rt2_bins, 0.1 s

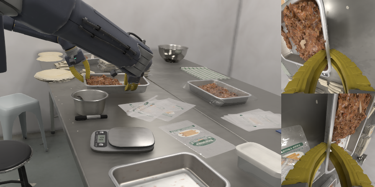R 781 158 832, 36 52 -77, 44 64 63, 2. L 693 386 834, 33 -25 -91, -74 54 -42, 2. Camera -180 -767 1243, 71 63 -31, 67 -74 5

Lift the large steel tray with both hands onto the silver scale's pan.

0 128 128 128 128 128 128 255 128 128 128 128 128 128 255
